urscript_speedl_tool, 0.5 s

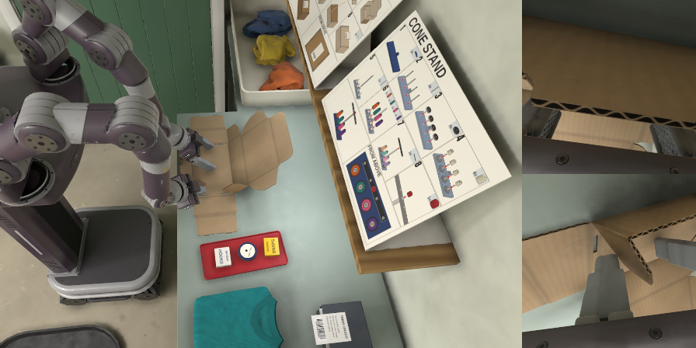R -116 1031 607, 40 77 50, -38 -36 85, 0. L -99 1054 757, 64 76 9, -15 0 99, 80. Base. Camera 1075, 6 83 55, 100 -7 0

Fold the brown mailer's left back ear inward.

speedl(in_tool([-0.049, -0.039, -0.047, -0.15, 0.28, -0.80]), a=5) # right
rq_move(255) # right
speedl(in_tool([-0.054, 0.040, -0.036, 0.21, 0.22, -0.39]), a=5) # left
rq_move(118) # left
set_base([0.000, 0.000, 0.000])
